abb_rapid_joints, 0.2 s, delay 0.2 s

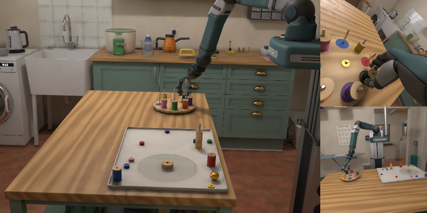R joints 43 73 87 -18 0, 507 -403 926, 0 0 -100, 73 -69 0, 36, tips 15 21 124, 24 73 126, 6 73 125. Torso joints 911. Base. Camera 399 1516 1469, 12 -94 -31, -99 -13 2
MoveAbsJ [43.5,73.3,87.5,-17.8,0.0], vmax, fine, tool0;
g_MoveTo 36.5;
Set_thumb [15.1,21.4,124.3];
Set_index [23.9,72.6,125.6];
Set_middle [5.9,73.1,125.4];
Set_torso [911.1];
Set_base [0.0,0.0,0.0];

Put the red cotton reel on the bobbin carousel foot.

MoveAbsJ [41.3,61.9,100.6,-19.7,0.1], vmax, fine, tool0;
g_MoveTo 43.3;
Set_thumb [15.1,17.4,124.3];
Set_index [23.9,75.5,125.6];
Set_middle [5.9,76.1,125.4];
Set_base [0.1,0.0,0.0];
